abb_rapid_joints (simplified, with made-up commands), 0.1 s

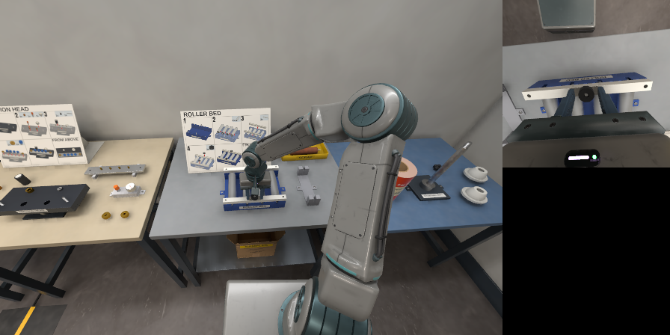R joints 24 40 53 119 -48 44 -125, 476 133 84, 1 0 -100, -6 100 0, 44. Torso joints 532. Base. Camera 4 150 726, 70 0 -71, -1 -100 0
MoveAbsJ [24.0,40.3,52.9,118.9,-47.6,44.5,-124.6], v10, fine, tool0;
g_MoveTo 43.7;
Set_torso [532.2];
Set_base [0.0,0.0,0.0];

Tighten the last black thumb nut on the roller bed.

MoveAbsJ [23.8,40.2,52.7,118.9,-47.4,44.4,-123.7], v10, fine, tool0;
g_MoveTo 3.7;
